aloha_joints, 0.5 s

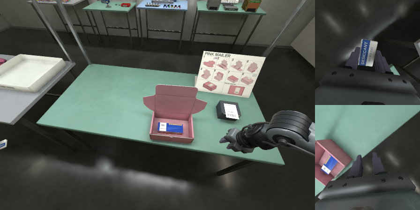R joints 107 59 -113 115 -68 -4 -1, 485 -291 143, 23 7 -97, -54 -82 -19, 30. L joints 104 77 -117 42 -82 -3 8, 319 823 134, -13 23 -96, 75 66 6, 44. Torso joints 385. Base. Head 8 52. Camera 234 10 711, 61 8 -79, 14 -99 0
[1.814, 1.338, -2.051, 0.733, -1.424, -0.049, 0.131, 0.47, 1.873, 1.022, -1.977, 2.001, -1.183, -0.064, -0.016, 0.31, 0.385, 0.000, 0.000, 0.000, 0.138, 0.909]

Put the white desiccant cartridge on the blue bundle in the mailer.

[2.085, 1.360, -2.338, 1.060, -1.464, 0.010, 0.069, 0.43, 1.863, 1.022, -1.969, 1.998, -1.184, -0.068, -0.018, 0.31, 0.387, 0.000, 0.000, 0.000, 0.138, 0.909]
